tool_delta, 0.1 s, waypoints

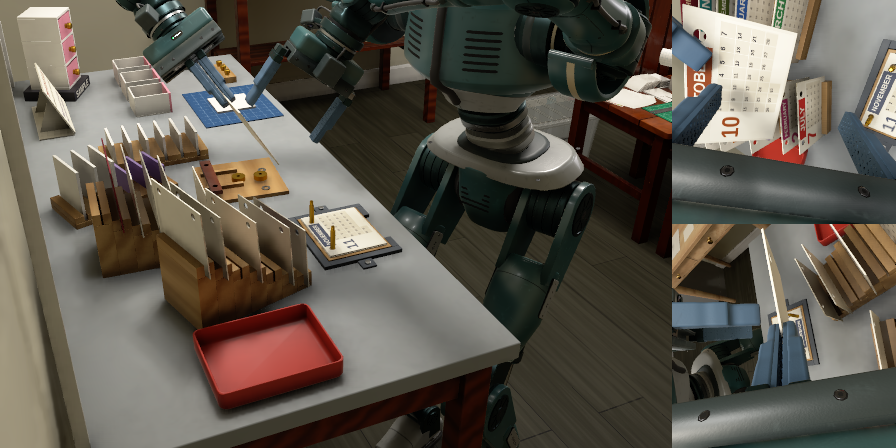R -162 407 1064, 62 67 -41, -78 51 -35, 1. L -73 437 1065, -57 80 -17, 76 60 25, 110. Base. Camera 1464, 0 51 86, 100 0 0

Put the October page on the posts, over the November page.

R477513517515501526499 L500487515515500502500 B500500500
